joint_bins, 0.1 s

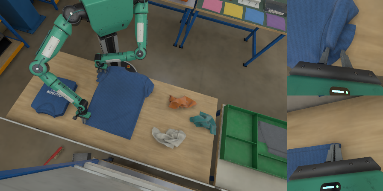R joints 49 58 -91 80 36 -49 96, 578 -529 826, 33 -32 -89, -70 -71 0, 3. L joints 44 -14 -118 88 45 -80 73, 178 -190 818, 1 1 -100, -70 -72 -1, 35. Torso joints 836. Base. Camera 1006 -286 2123, -30 24 -93, 47 88 8

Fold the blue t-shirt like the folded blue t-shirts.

128 128 128 128 128 128 128 13 128 128 128 128 128 128 128 82 128 128 128 128
